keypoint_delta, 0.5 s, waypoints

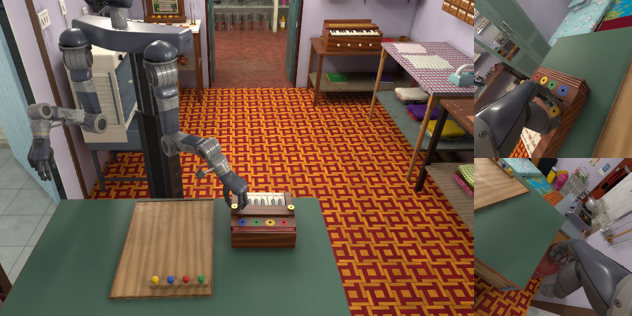R -738 892 1212, 0 100 0, 11 0 -99, 64, tips 15 7 125, 24 86 125, 6 86 125, -10 40 66, -22 39 59. L -11 949 1073, -1 100 0, -87 0 50, 19, tips 16 -29 124, 23 -63 125, 6 -64 125, -10 -41 58, -21 -39 53. Base. Camera 1890, 0 56 83, 100 0 0

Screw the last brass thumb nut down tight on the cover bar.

R500500500499500504500500495t500500500i500500500m500500500r500500500l500500500 L501500500531501507465501497t500489497i499506499m500505498r499498498l500498498 B500500500
